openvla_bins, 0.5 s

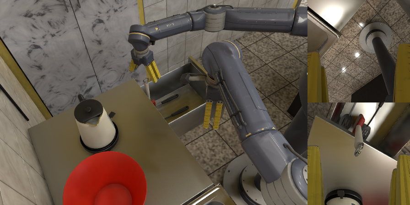R -43 -135 1288, 7 60 80, 82 42 -38, 110. L 191 25 879, 6 59 80, 18 -80 58, 110. Camera 1343, -6 -59 -80

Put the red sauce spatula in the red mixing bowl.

130 137 139 128 128 129 162 128 128 128 128 128 128 255
